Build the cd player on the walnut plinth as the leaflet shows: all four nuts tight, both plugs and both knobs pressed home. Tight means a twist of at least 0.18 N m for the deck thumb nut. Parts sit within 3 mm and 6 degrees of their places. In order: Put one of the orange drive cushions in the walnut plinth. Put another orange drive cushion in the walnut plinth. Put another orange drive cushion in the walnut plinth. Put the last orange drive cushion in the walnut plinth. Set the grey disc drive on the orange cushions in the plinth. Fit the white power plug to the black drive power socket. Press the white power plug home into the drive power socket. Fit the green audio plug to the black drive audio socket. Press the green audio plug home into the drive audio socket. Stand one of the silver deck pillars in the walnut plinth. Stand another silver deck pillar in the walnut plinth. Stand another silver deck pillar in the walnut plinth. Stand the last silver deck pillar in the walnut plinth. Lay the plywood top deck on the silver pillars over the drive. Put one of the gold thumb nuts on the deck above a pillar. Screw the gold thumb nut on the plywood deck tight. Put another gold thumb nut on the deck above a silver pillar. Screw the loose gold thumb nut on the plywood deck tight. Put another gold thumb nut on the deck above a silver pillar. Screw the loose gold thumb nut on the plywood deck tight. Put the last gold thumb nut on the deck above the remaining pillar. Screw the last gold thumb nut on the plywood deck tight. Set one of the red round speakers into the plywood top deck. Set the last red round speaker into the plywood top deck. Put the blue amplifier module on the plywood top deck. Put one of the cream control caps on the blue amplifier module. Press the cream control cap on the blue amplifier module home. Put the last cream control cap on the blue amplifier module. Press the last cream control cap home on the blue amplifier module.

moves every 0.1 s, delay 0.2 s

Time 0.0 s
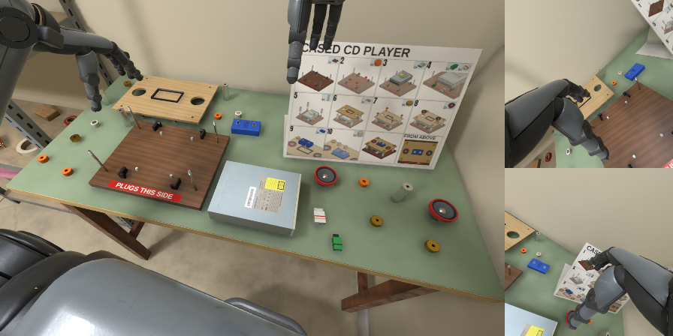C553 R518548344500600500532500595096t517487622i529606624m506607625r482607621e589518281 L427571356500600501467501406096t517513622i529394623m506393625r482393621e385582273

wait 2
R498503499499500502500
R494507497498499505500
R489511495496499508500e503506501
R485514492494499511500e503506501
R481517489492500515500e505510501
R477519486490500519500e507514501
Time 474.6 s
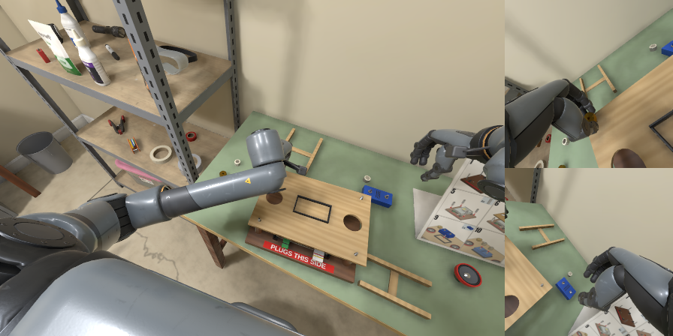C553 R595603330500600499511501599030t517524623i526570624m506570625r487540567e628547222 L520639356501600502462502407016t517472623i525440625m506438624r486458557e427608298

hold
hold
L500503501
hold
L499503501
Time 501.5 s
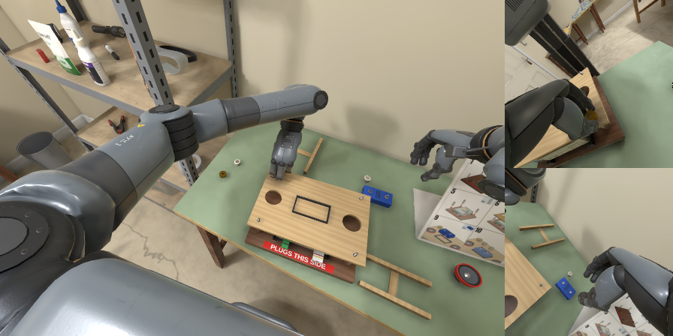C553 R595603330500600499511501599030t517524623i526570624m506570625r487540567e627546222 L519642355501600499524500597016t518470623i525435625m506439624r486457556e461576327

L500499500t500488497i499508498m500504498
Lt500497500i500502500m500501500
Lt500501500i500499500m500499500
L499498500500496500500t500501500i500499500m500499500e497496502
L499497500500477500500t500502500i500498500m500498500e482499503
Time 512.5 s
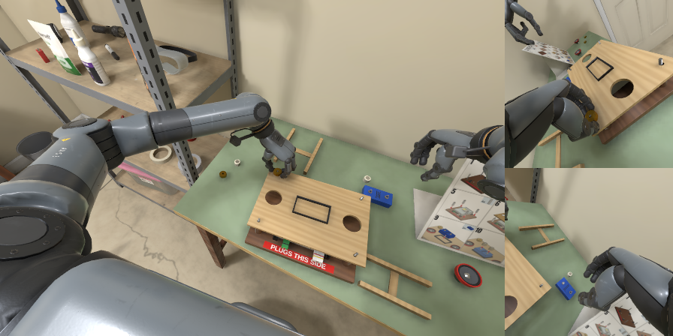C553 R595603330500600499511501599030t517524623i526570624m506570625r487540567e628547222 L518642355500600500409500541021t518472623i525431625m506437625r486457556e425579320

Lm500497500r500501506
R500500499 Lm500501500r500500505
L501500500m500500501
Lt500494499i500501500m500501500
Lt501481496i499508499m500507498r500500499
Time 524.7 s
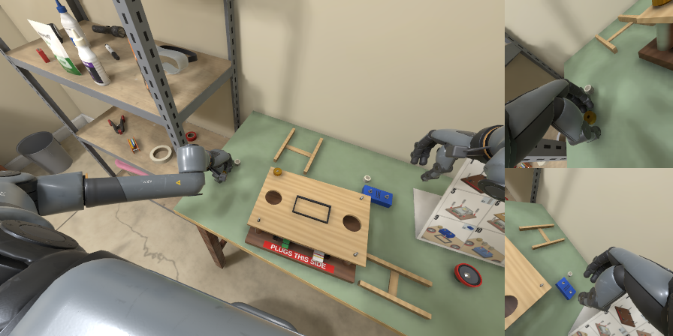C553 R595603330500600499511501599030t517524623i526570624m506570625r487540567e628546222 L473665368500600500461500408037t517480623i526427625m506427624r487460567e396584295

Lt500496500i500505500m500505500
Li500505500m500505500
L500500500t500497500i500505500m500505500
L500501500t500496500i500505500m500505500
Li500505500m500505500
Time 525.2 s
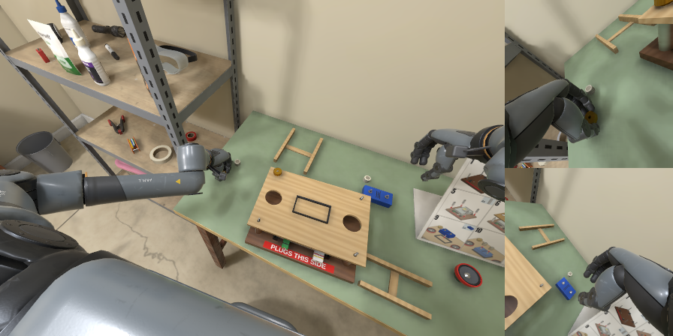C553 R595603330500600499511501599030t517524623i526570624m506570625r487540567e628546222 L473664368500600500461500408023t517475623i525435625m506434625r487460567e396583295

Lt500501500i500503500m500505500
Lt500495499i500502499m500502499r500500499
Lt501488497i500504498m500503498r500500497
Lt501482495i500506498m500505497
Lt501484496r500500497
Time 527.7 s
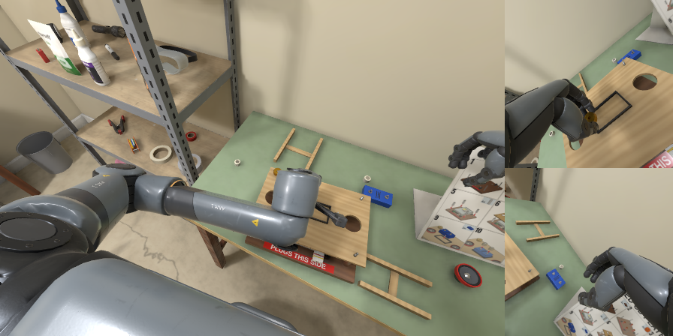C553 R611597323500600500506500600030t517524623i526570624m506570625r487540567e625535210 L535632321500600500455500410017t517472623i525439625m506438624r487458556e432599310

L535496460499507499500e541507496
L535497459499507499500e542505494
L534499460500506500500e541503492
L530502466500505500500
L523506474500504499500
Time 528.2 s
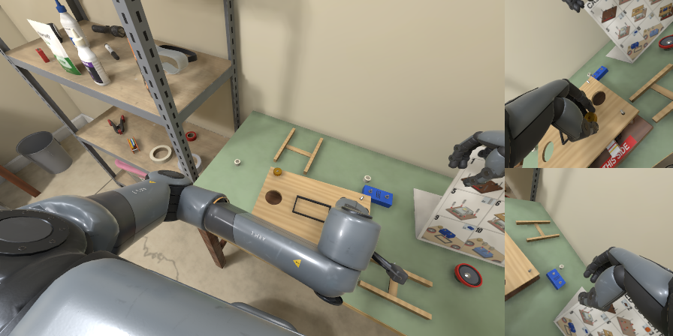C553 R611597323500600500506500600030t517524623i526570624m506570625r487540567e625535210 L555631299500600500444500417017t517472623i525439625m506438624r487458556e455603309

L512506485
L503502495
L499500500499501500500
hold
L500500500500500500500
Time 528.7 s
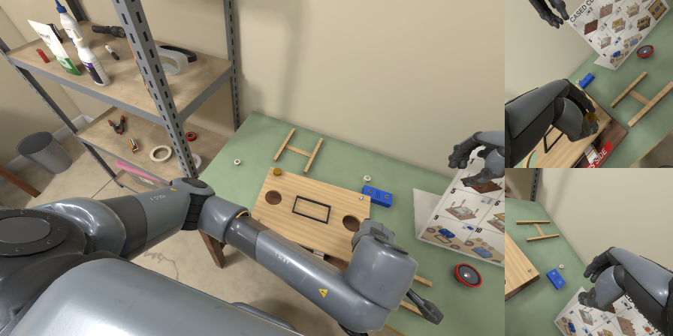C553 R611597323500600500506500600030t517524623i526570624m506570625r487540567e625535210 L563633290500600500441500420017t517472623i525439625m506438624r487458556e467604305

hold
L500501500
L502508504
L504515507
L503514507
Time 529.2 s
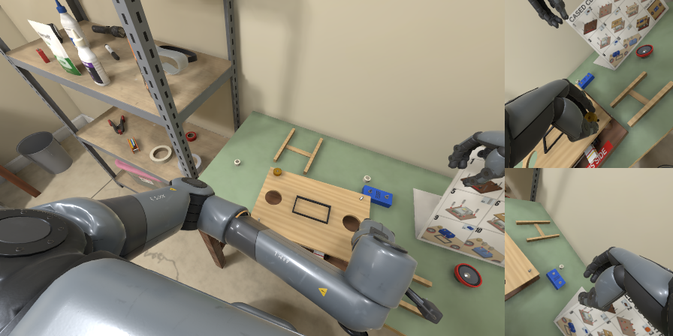C553 R610597323500600500506500600030t517524623i526570624m506570625r487540567e625535211 L563633290500600500440500420017t517472623i525439625m506438624r487458556e466604305

L501509505501500499500t503485496r500499500
L500505503
L499504502500500500500
L499504501
L500503501
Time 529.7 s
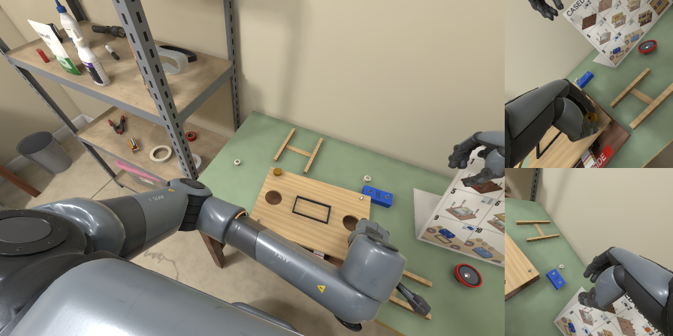C553 R611597323500600500506500600030t517524623i526570624m506570625r487540567e625535210 L564639293501600501440501420017t518472623i525439625m506438624r486457556e465605305

L500502500
hold
hold
hold
hold
hold
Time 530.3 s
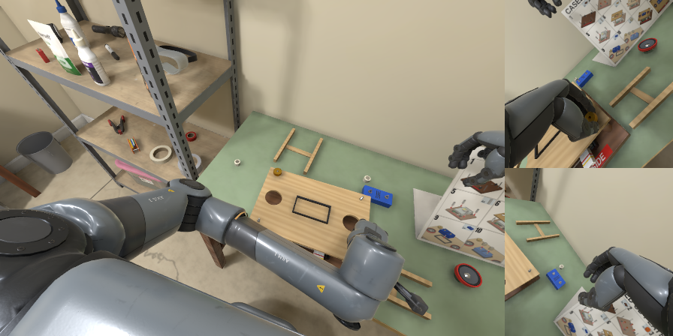C553 R611597323500600500506500600030t517524623i526570624m506570625r487540567e625535210 L564640293501600500440501420017t518472623i525439625m506439624r486457556e465605305

L499499500
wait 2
L499504500
L499507500
L499506500t501486496m500507497
hold
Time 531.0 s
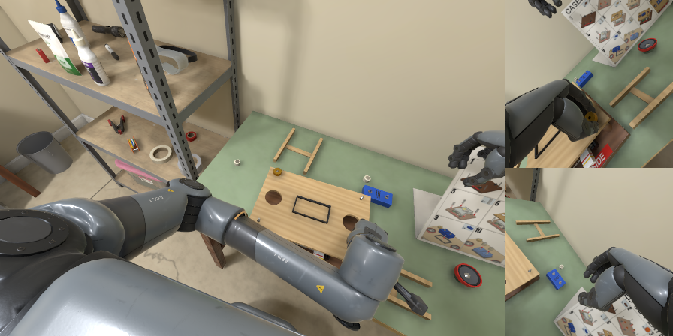C553 R611597323500600500506500600030t517524623i526570624m506570625r487540567e625535210 L564641293501600500440501420017t518472623i525439625m506438624r486457556e464605305

hold
L498502500500522501500t500483495i499509496m500508496e486487518
L497502499499544501500i499510496
L496502500499552501500t501482495e472467535
L496502501499552500500m500509497e480461533
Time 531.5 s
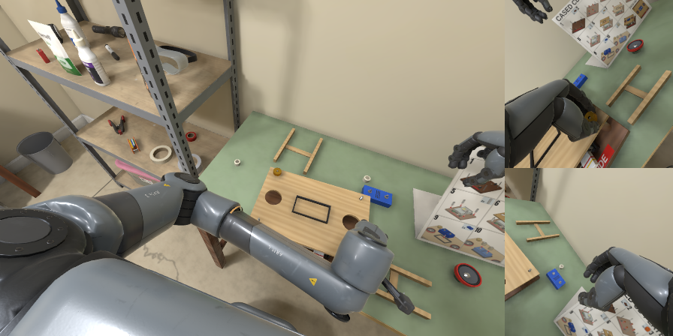C553 R610598323500600500506500600030t517524623i526570624m506570625r487540567e625535211 L564642293500600501424501435016t518471623i525439624m506438624r486457556e462603308

L497502501499553500500t501483495
L497502501499552500500m500510496
L497502502499547500500
L498502502499542501500
L498502503500540501500
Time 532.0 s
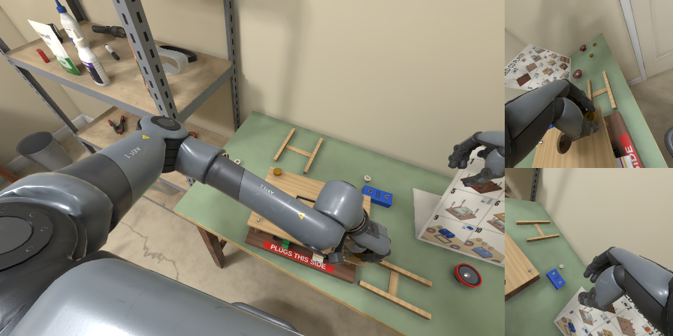C553 R611597323500600500506500600030t517524623i526570624m506570625r487540567e625535211 L563642293500600500403500525016t517470623i525438624m506437624r486457556e455581325

L498502503500539500500
L499502502499540500500
L499502502499544501500
L499502502499550501500
L500501501499553500500
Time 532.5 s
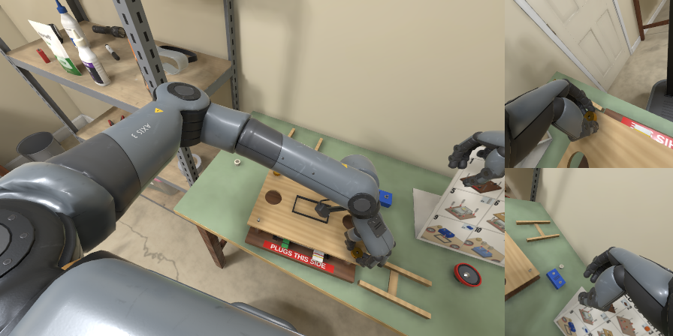C553 R611597323500600500506500600030t517524623i526570624m506570625r487540567e625535211 L563642293500600501446500584016t517470623i525438624m506437624r486457556e468566329

L500501501500553500500
L500501501500553500500e548497473
L500501500500552501500
L501501499500537501500
L500501499500517501500
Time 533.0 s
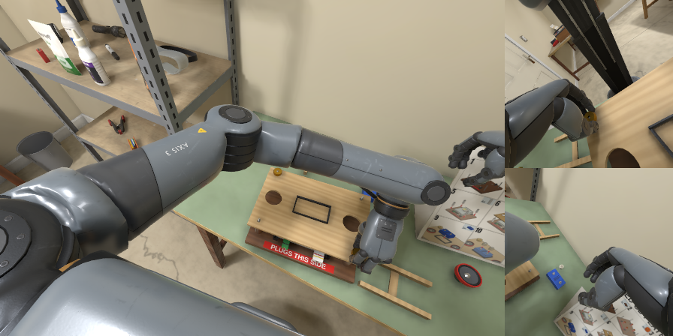C553 R611597323500600500506500600030t517524623i526570624m506570625r487540567e625535211 L563642293501600500539500592016t517471623i525438624m506437624r486457556e490570318

R500500500
hold
Lt501484496i499509498m500508497
L501500500t500493499i500504499m500504499
Lt501500500i500499500m500499500
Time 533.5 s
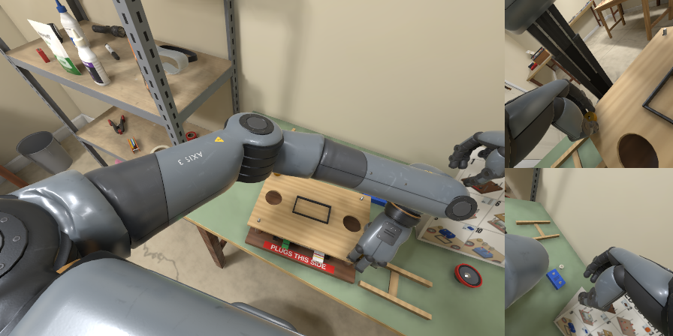C553 R611597323500600500506500600030t517524623i526570624m506570625r487540567e625535210 L564642293500600500560500580016t517471623i525439624m506438624r486457556e498569312

L502500500t500501500
R499500501 L501500500500499500500t500502500i500499500m500498500
L500499500500484500500t500502500i500498500m500498500
L500497501500462499500t500504500i500497500m500497500e470499525
L499497501500449500500i500497499
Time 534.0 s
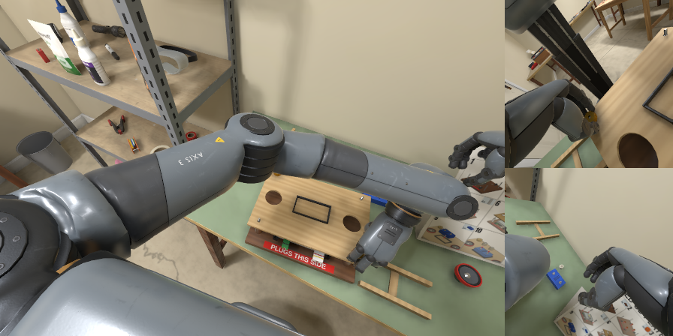C553 R610597323500600500506500600030t517524623i526570624m506570625r487540567e625535210 L564642293500600500557500582021t518473624i525436625m506436625r486457556e499569311

L498498501500445500500t500501499i500498499
L498499500500445500500e450498525
L499500500500446500500t500499500
L499501499500449500500i500501500m500500499
L499500499500456499500
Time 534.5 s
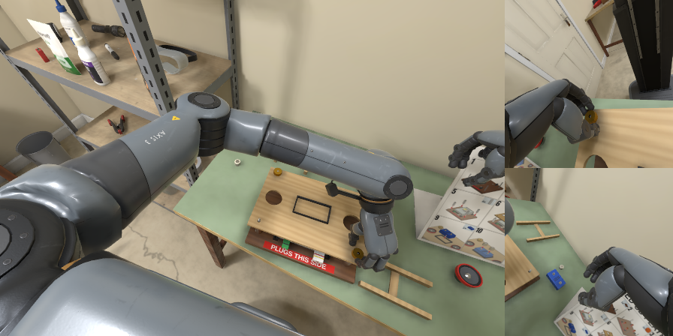C553 R611597323500600500506500600030t517524623i526570624m506570625r487540567e625535210 L564641294499600501466499594027t518476623i525432624m506432625r486457556e478568324

L499500500500460499500e474501505
L499500499500461499500i500502500e474520499
L499500498500461499500
L500500498500460499500
L500500499500453499500
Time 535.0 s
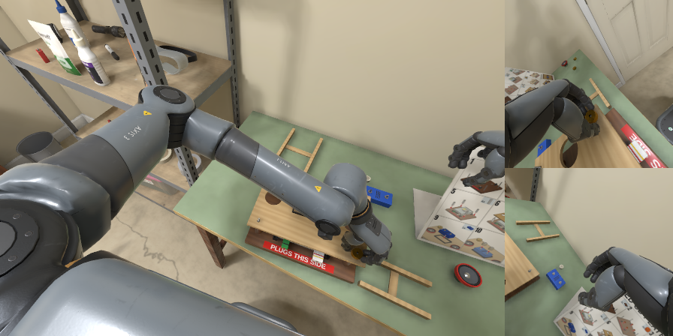C553 R610597323500600500506500600030t517524623i526570624m506570625r487540567e625535210 L563641293499600500409499541026t518475623i525433624m506432624r486457556e460568329

L501500500501447500500
L501500501501445500500i500502500
L501500500501445500500
L501503499501445500500e531533466
L500504499501450500500e535520472
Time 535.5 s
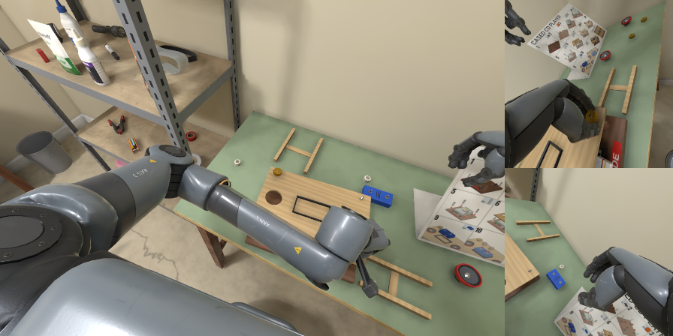C553 R611597323500600500506500600030t517524623i526570624m506570625r487540567e625535210 L563641293500600499412499453026t518475623i525433625m506432624r486457556e456593317

L500502499502470501500
hold
hold
hold
L499500500500500500500
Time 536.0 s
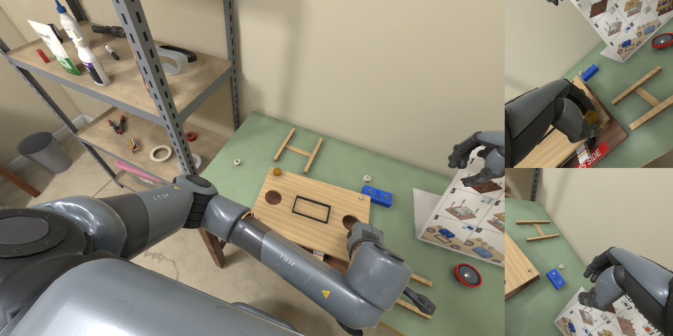C553 R610597323500600500506500600030t517524623i526570624m506570625r487540567e625535211 L563642293500600500452500412026t518475623i525434625m506432624r486457556e468603306

Lt499500500m500499501r500501502
Lt499496500i500501500m500504501r500503510
Li500499500
Lt500495500i500499500m500505500
Lt500496500i500501500m500504500
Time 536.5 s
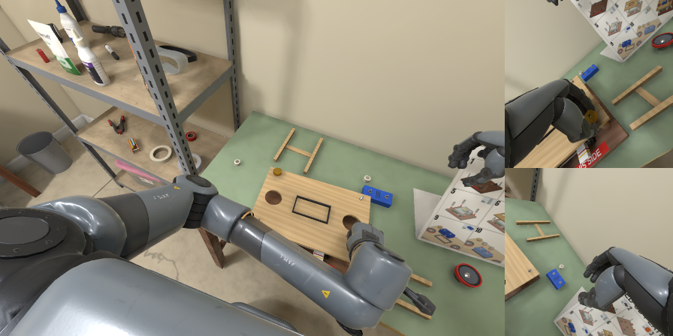C553 R610597323500600500506500600030t517524623i526570624m506570625r487540567e625535211 L563642293500600500452500412023t517474623i525434625m506433625r487460562e468603306

Lt500496500i500501500m500501500
Lt500496499i500503499m500503499
Lt501489497i499507498m500506497r500500498
Lt502482494i499510497m500510495r500500497
L500501500500514500500
L501501501500537500500t501488497i499507499m500506498r500500497
L500500502499551500500t501487496i499507498m500506498r500500497e469469535
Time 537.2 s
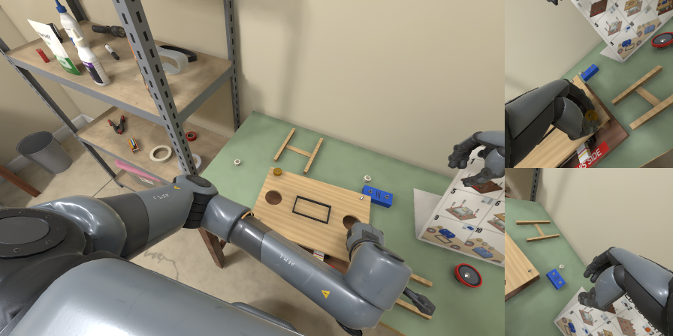C553 R610597323500600500506500600030t517524623i526570624m506570625r487540567e625535210 L563642293500600500450500413016t517469623i525434624m506438624r487460564e468603306

L500501501499554500500t502485495i499508498m500507498
L500501501499555500500t502483494i499509497m500508497r500500497e481457531
L500501501499556500500t502482494
L500501501499550500500m500509497r500499497
L499501500499542500500
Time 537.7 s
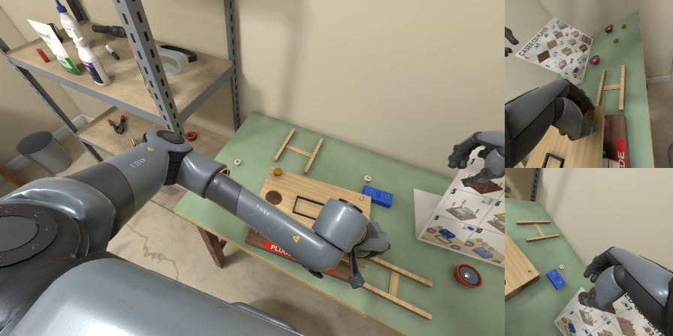C553 R611598323500600500506500600030t517524623i526570624m506570625r487540567e625535210 L563642293499600500401499490016t517469623i525435624m506438624r487460560e456587321

L499501500499537500500
L499501501499535500500i499510498r500499499
L499501501500534500500
L500501500500534501500e517511494
L500501500500537501500i499510497r500499499
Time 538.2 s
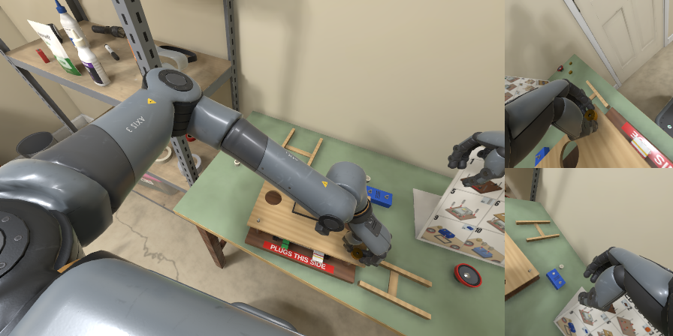C553 R610598323500600500506500600030t517524623i526570624m506570625r487540567e625535211 L563642294501600500420500560016t517469623i525434625m506438624r487459557e464562330

L499501500499546501500
L499501500500553501500
L499501500500555501500
L499501500500555500500e549501473
L499500500500555500500
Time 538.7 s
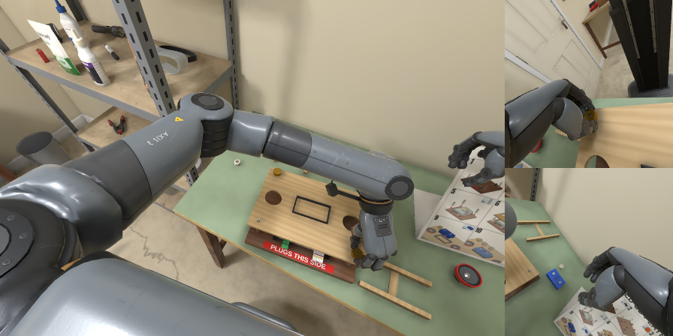C553 R610598323500600500506500600030t517524623i526570624m506570625r487540567e625535210 L564642294500600500490500600016t517469623i525435625m506438625r486457556e478569324

L499500500500546500500e539491473
L499500500501525501500
L498500500501508500500
hold
hold
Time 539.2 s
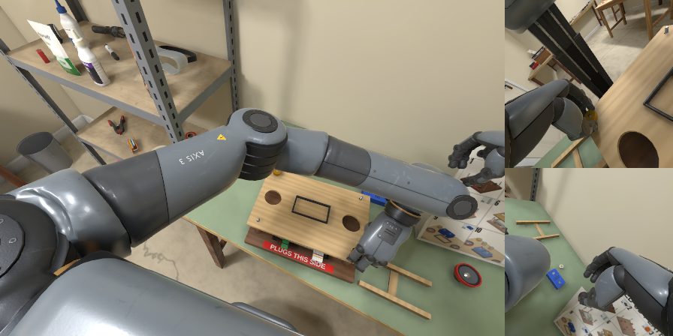C553 R610598323500600500506500600030t517524623i526570624m506570625r487540567e624535211 L564642294500600499560501580016t517469623i525435624m506438625r486457556e499567312

L499499501t502489497i500505499m500505498
Lt501498500i500501500m500501500
Lt500501500i500499500m500499500
L499499501501496500500t500501500i500499500m500499500
L499498501501477500500t500501500i500498500m500498500
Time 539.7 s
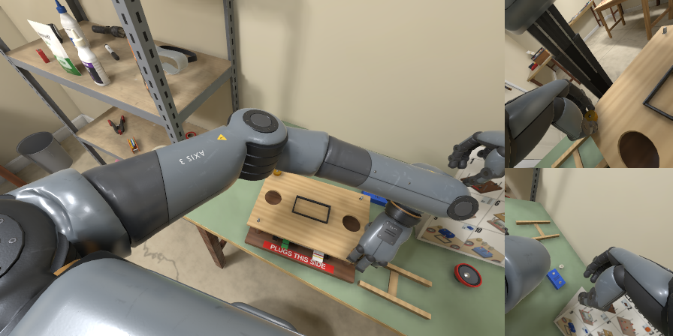C553 R610598323500600500506500600030t517524623i526570624m506570625r487540567e625535211 L564642293500600499560501580018t516471623i525435625m506438625r486457556e499567312

L499497501501456500500t500502500i500497500m500497500e465499528
L498497502500446500500t501503500i500496500m500496500
L498498502500444500500e452497529
L499499501500444499500i500500499
R501500499 L500500499500446499500i500501500m500501499e459484520
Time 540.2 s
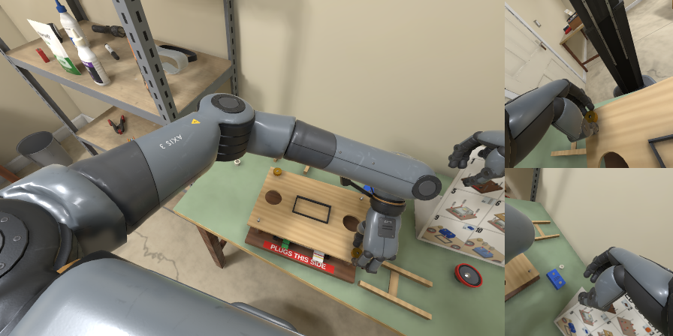C553 R610597323500600500506500600030t517524623i526570624m506570625r487540567e625535210 L564641294499600500501500600025t516474623i526431625m506433625r486457556e487566320

L500500498500454499500e474474514
R501500499 L500499499500464499500i500501500e486469509
L500499500500469499500
L500499500500470499500e489489504
L499499499499471499500
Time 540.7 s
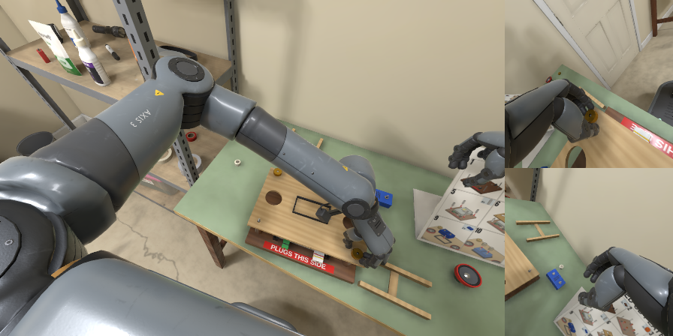C553 R611598323500600500506500600030t517524623i526570624m506570625r487540567e625535210 L563641294499600501427498568026t517475623i526431625m506432625r486457556e470556329

R498499501 L498500498499471499500
L499499499500471499500
L500499499500465499500
L501499500501455499500
L501500499501448499500
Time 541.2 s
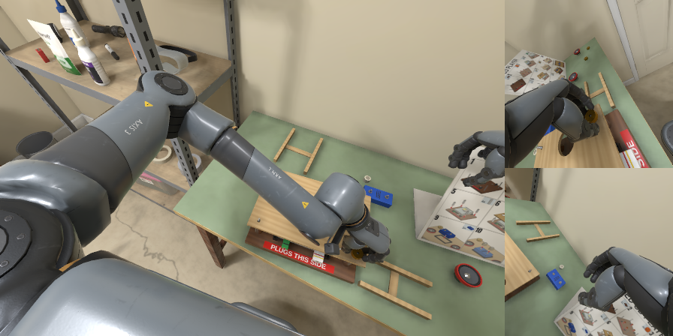C553 R611597323500600500506500600030t517524623i526570624m506570625r487540567e625535210 L563641293499600500402499519026t517475623i526431624m506433624r486457556e461563330

L501500499501445499500e513547475
L501501499501444500500
R501501500 L502503499501445500500m500498500r500501502e533536469
L501503498501458500500r500501505
L500501498501479500500t500501500i500499500r500501505
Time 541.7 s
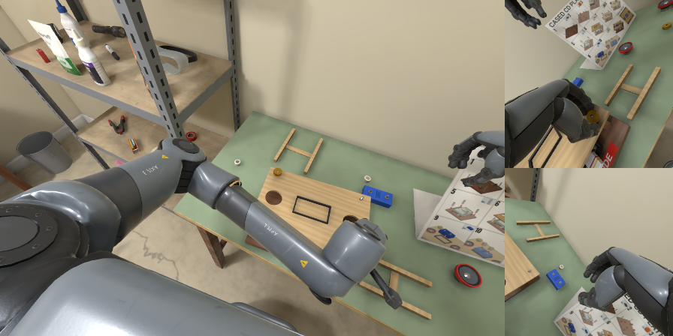C553 R611597323500600500506500600030t517524623i526570624m506570625r487540567e625535210 L563642293500600499429500429026t517475623i526431624m506433624r486457556e463590319

Lr500501505
Lr500501505
Lr500501505
L501500500t500495500i500504500m500505500
hold
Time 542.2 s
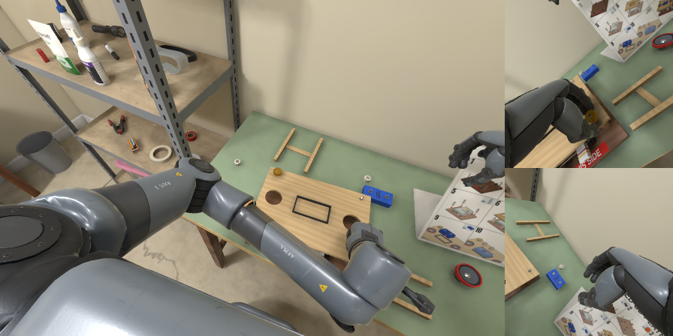C553 R611597323500600500506500600030t517524623i526570624m506570625r487540567e625535210 L563642293501600500452500412028t517476623i526430624m506431625r487459564e470597312

Lm500505500
Lt500496500i500504500m500505500
Lt500501500i500499500m500501500
Lt501494499i500503500m500502499r500500499
Lt501488496i500506498m500504497r500500497
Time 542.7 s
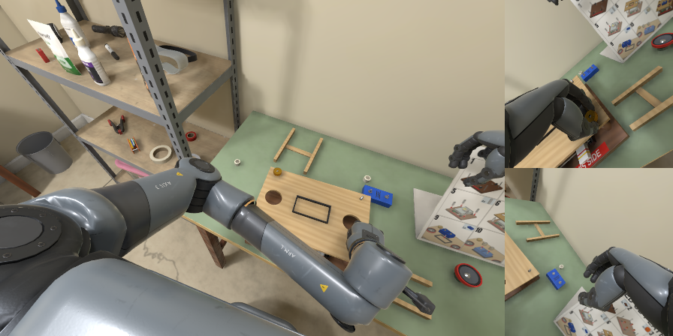C553 R611597323500600500506500600030t517524623i526570624m506570625r487540567e625535210 L563642293500600500452500412019t517471624i525434625m506437625r487460566e470597312

Lt502484495i499508498m500506497
L500500500500512500500r500500497
L500500501500534500500t502485496i499509498m500507498r500500497e479478523
L500501502500550500500t501484496
L500501502499555500500t502483495i499510498m500508498r500500497
L500501501499555500500t501482494i499509497m500507497r500500497e481457526
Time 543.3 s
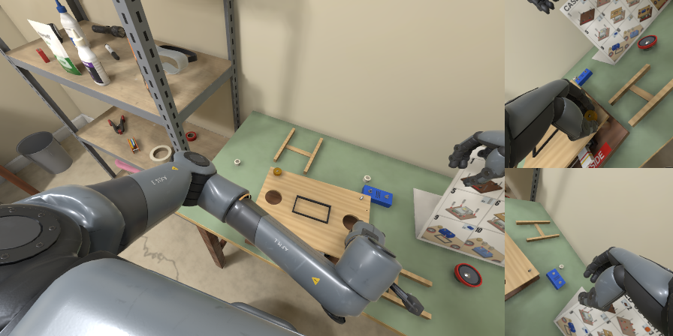C553 R611597323500600500506500600030t517524623i526570624m506570625r487540567e625535211 L563642293500600500433500425016t517469623i525435624m506438623r487460563e466593316

L499502501499555501500
L499501501499548500500r500499497
L500501501499537500500
L499501501499529500500e524451506
L499501501500526500500r500499499
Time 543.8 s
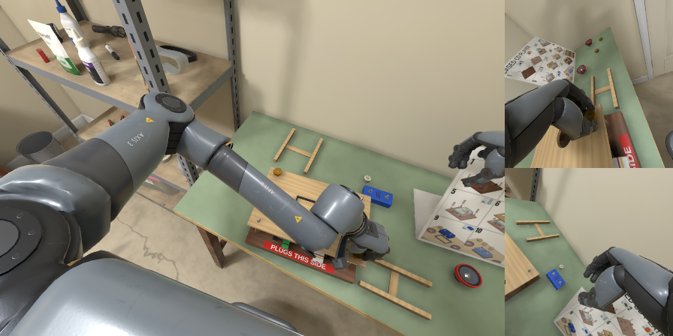C553 R611598323500600500506500600030t517524623i526570624m506570625r487540567e625535210 L563642293500600500401500514015t517469623i525435624m506439624r487459559e459569329

L500501502500525500500e527464497
L500501502500524501500e514492497
L500501501500525501500e502521498
L500500501500526501500e497537497
L500501501499527501500
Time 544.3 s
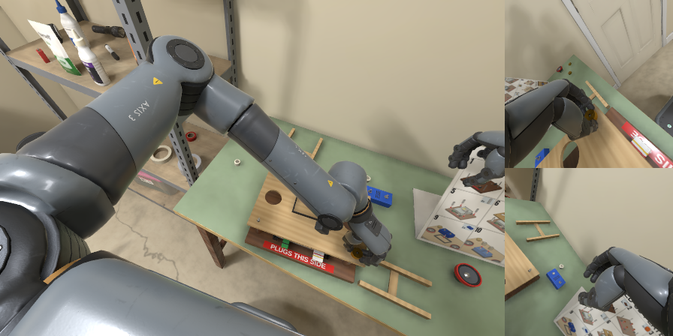C553 R611597323500600500506500600030t517524623i526570624m506570625r487540567e625535211 L563642294500600501420500560015t517469623i525434624m506438624r487458557e471550330

L500501501499536500500
L500500500500548500500
L500500500500554500500
L500500500500555500500e548504474
L500500500500555500500
